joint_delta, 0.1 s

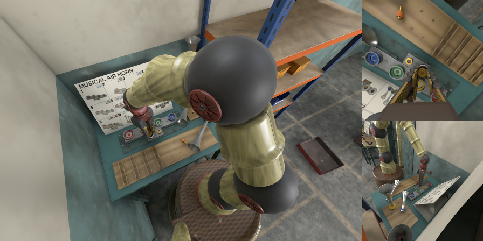R joints -25 -5 32 111 0 42 166, 420 186 73, 0 0 -100, -63 77 0, 24. Torso joints 99. Camera 37 168 774, 47 -20 -86, -39 -92 0

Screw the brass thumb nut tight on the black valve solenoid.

R500500500500500500500514
